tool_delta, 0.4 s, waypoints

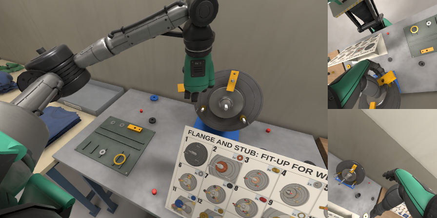R 336 -29 266, 0 100 0, 43 0 90, 96, tips 15 -12 123, 21 106 124, 4 106 125, -13 107 122, -28 104 102. L 81 238 387, 13 70 70, -2 -70 71, 20, tips 15 -31 123, 24 -67 125, 6 -66 125, -10 -42 56, -22 -42 51. Base. Head 26 39. Camera 565, -1 65 76, 100 1 0

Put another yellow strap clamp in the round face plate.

R500500500500500500500 L400519516486491527485t504472488i497516495m499515494r500500500l500500499 B500500500
